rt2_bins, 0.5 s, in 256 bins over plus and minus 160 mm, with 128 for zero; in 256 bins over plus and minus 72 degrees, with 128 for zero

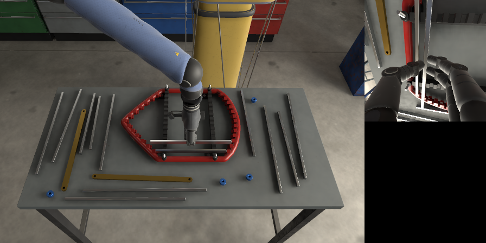R 659 -191 920, 14 2 -99, -99 0 -14, 3, tips 0 -13 175, 15 13 177, -15 13 178. Base. Camera 1266 -232 1881, -59 1 -81, -1 100 1

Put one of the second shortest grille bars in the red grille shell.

0 128 127 113 127 128 130 255 128 128 128 128 128 128 128 128 128 128 128 128
